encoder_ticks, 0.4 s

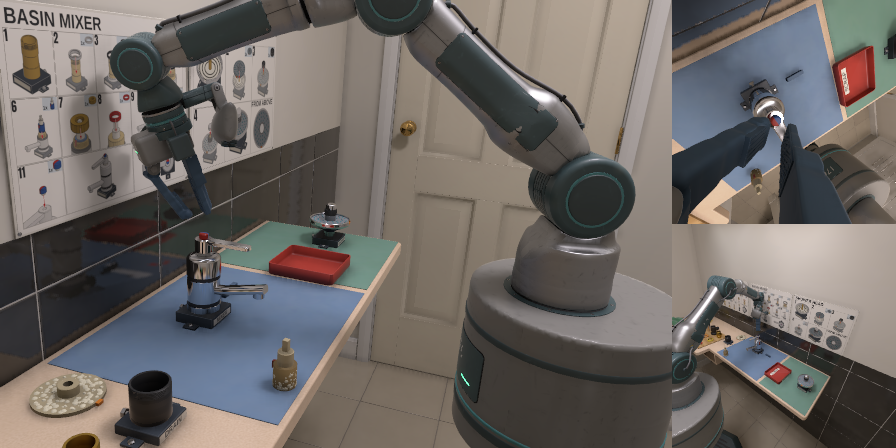R joints 0 45 68 -11 84 -118, 635 -45 207, -30 -18 -94, -80 -48 35, 18. Torso joints 169. Base. Camera 396 845 472, 1 -95 -30, -100 -3 7
2047,2558,2824,1927,3009,703,18,169,0,0,2048

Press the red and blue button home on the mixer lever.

2040,2486,2878,1931,3028,705,60,169,0,0,2048
